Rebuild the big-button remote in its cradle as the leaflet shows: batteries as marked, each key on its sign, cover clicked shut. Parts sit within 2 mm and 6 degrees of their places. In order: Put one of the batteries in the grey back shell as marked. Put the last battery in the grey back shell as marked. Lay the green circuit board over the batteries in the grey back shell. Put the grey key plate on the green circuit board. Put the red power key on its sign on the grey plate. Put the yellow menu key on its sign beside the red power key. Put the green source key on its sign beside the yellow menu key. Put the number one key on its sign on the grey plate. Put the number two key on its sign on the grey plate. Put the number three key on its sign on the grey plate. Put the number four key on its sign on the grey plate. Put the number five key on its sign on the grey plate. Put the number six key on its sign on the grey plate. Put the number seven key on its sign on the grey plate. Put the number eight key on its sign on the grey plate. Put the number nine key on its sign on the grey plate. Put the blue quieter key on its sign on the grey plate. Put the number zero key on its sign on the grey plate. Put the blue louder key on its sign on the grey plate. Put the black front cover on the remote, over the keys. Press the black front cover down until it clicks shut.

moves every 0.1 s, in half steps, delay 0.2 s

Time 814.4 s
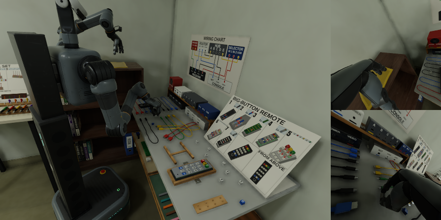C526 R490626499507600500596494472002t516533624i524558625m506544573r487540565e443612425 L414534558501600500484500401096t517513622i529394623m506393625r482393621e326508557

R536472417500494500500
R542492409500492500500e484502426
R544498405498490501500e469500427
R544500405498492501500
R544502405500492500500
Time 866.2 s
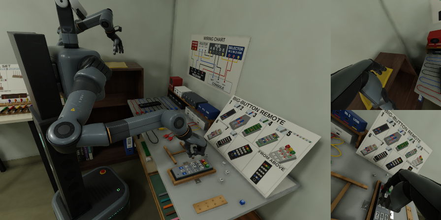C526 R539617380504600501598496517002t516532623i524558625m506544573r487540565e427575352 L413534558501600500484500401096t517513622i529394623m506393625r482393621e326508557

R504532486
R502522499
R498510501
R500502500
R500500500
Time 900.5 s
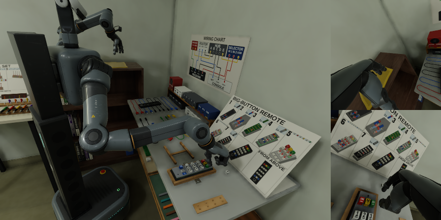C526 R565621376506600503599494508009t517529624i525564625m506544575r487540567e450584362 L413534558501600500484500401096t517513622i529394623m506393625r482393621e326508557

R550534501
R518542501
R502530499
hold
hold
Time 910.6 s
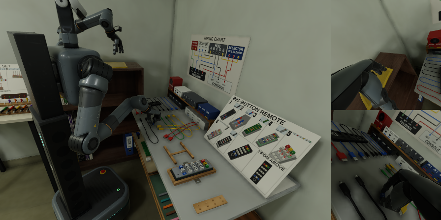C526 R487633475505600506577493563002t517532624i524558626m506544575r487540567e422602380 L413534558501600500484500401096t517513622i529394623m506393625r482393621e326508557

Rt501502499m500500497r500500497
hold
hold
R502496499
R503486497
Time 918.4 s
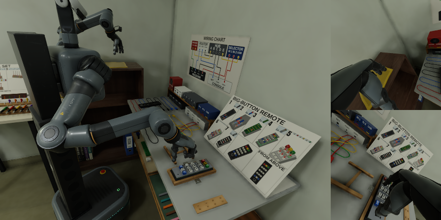C526 R523615377503600501595496531075t517497624i528597626m506579622r487540567e412583360 L413534558501600500484500401096t517513622i529394623m506393625r482393621e326508557

Rt500498500
hold
Rm500501500
hold
R501500504t500503501i499492502m500497500
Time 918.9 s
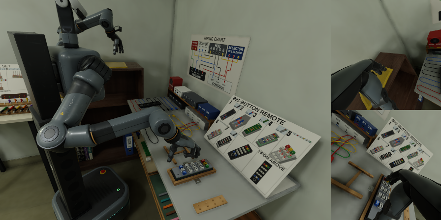C526 R523615377503600501595496531096t517487622i529606623m506607625r487540567e412583360 L413534558501600500484500401096t517513622i529394623m506393625r482393621e326508557

R502500532t500508502i499487502m500491500
R505500563500496500500t500511502i498484501m500488500
R506500587500486500500t500510501m500488500
R508500599500476500500t500511500i500497500m500490500
R508500602500470500500t500503500i500499500m500495500
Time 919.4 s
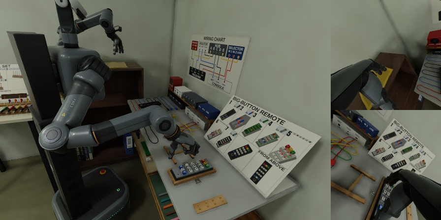C526 R524615387503600501594497533081t517496624i528591625m506597625r487540567e416585361 L413534558501600500484500401096t517513622i529394623m506393625r482393621e326508557

R508500602501466502500t500503500m500497500
R508498602501464502500
R506498600500466500500t500501500r500500499
R501500600500466500500t500502500m500499500r500500501
R493502600500466500500t500501500i500499500r500500499
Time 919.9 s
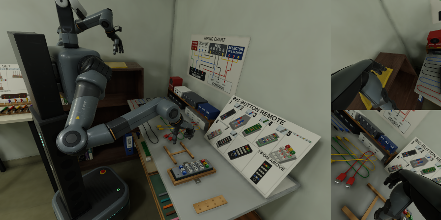C526 R527615415502600502580497560070t517503624i527589625m506589625r487540567e431586361 L414534558501600500484500401096t517513622i529394623m506393625r482393621e326508557

R485502599500466500500r500500501
R478502597501466502500m500499500r500500499
R471502595503468500500r500500499
R468502595502466499500t500499500r500500501
R466502594500466500500t500501500i500499500r500500499
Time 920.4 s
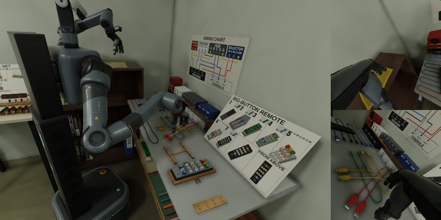C526 R523615443501600502557498582068t517504624i527588625m506588625r487540566e447588364 L414534558501600500484500401096t517513622i529394623m506393625r482393621e326508557

R466502594501466502500
R466504594501466502500t500501500
R467504593500468500500r500500499
R466502594500466500500r500500501
R464502596500466500500i500501500m500501500r500500502
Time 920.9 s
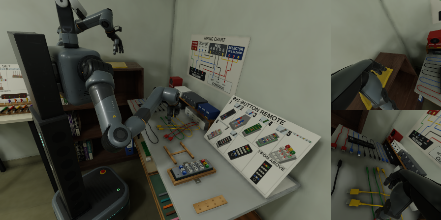C526 R514616469500600502527498596067t517504624i527587625m506588625r487540565e463589374 L414534558501600500484500401096t517513622i529394623m506393625r482393621e326508557

R464502593501466502500e548512566
R462502593501466502500
R459502592500466500500
R459502592502468499500
R460504591503468500500
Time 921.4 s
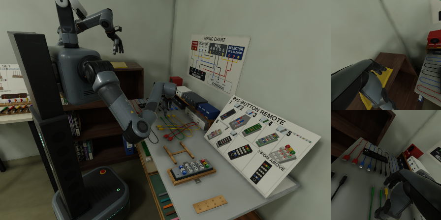C526 R503617496499600501494499600068t517504624i527588625m506589625r487540567e478590393 L414534558501600500484500401096t517513622i529394623m506393625r482393621e326508557

R459504592501466502500
R458502591500466500500
R458502591502468499500
R459502592502470499500
R459502592500476500500
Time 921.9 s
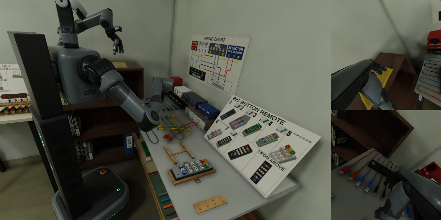C526 R492618521499600501463499593068t517504624i527588625m506589625r487540567e485590418 L414534558501600500484500401096t517513622i529394623m506393625r482393621e326508557

R458502591500486500500
R459504589
R463512584
R467520573
R478530546
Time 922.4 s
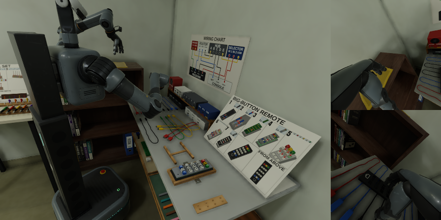C526 R480619547499600500449500586068t517504624i527588625m506589625r487540567e484586443 L414534558501600500484500401096t517513622i529394623m506393625r482393621e326508557

R491536520
R501526504
hold
hold
hold
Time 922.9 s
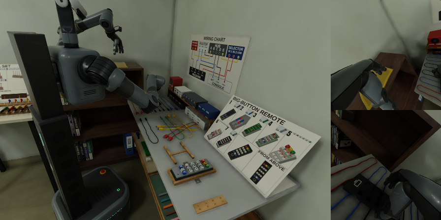C526 R476626556499600500449499586068t517504624i527588625m506589625r487540567e481587448 L414534558501600500484500401096t517513622i529394623m506393625r482393621e326508557

R502514499
R502526499
R502528499
R502520499
R500510500
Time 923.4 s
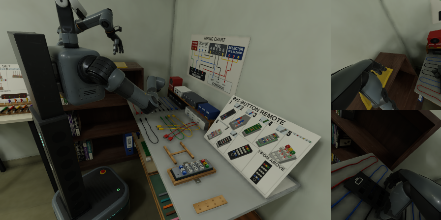C526 R476630555499600500449499586068t517504624i527588625m506589625r487540567e480588448 L414534558501600500484500401096t517513622i529394623m506393625r482393621e326508557

hold
R500500500
Rt500501500i500498500m500497500
Rt500503500i500495500m500495500
Rm500495500
Rt500503500i500495500m500495500
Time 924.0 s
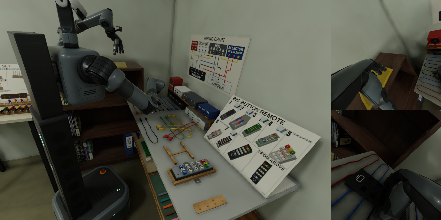C526 R476632555499600500449499586066t517505624i527587625m506588625r487540567e479588448 L414534558501600500484500401096t517513622i529394623m506393625r482393621e326508557

Rt500503500i500495500m500495500
Rt500503500i500495500m500495500
Rt500503500i500495500m500495500
Rt500501500i500499500m500499500
Rt500505500i500499500m500499500r500500498
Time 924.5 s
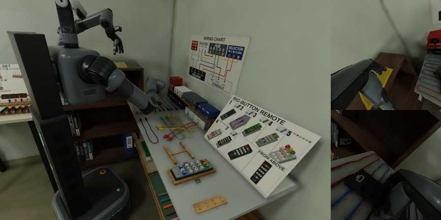C526 R476632555499600500449499586056t517508624i527580625m506580625r487540567e479588448 L413534558501600500484500401096t517513622i529394623m506393625r482393621e326508557

Rr500500497
Rt500506500i500498500m500498500
Ri500497500m500497499r500500497
Rr500500497
Rr500500497
hold
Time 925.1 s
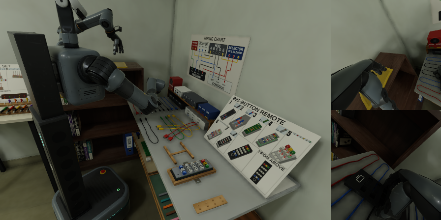C526 R476632555499600501449499586055t517508624i527580625m506580625r487540563e479588448 L413534558501600500484500401096t517513622i529394623m506393625r482393621e326508557

R500498500r500501498
R500496500
R500492500
R500486500
R500480500
R500472500
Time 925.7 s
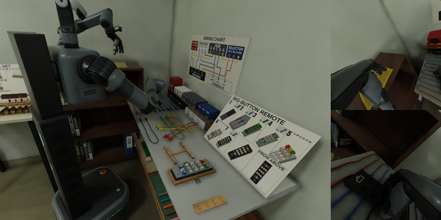C526 R476631555499600500449499586055t517508624i527580625m506580624r487541560e480588448 L414534558501600500484500401096t517513622i529394623m506393625r482393621e326508557

R500470500
R500480500
hold
hold
hold
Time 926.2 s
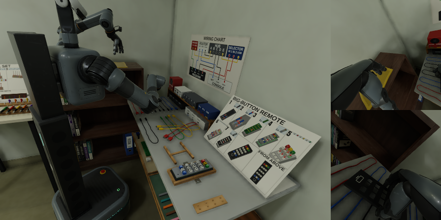C526 R476625555499600501449499586055t517508624i527580625m506580624r487541560e481586448 L413534558501600500484500401096t517513622i529394623m506393625r482393621e326508557

hold
R507484471
R518470442
R527470422
R531478408
R533488404498502501500
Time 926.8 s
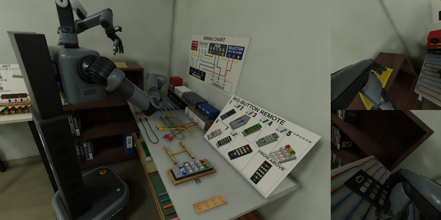C526 R480620545499600501449499586055t517508624i527580625m506580624r487541560e484588438 L413534558501600500484500401096t517513622i529394623m506393625r482393621e326508557

R535496403
R533500404498502501500e498508412
R533500401498504501500
R533500401
R535500403498502501500
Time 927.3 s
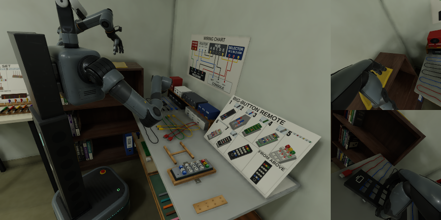C526 R489619518499600501452499588055t517508624i527580625m506580624r487541560e485590414 L414534558501600500484500401096t517513622i529394623m506393625r482393621e326508557

R535500403498502501500
R535500403498502501500
R533500401498504501500
R533500401e472484427
R535500403498502501500
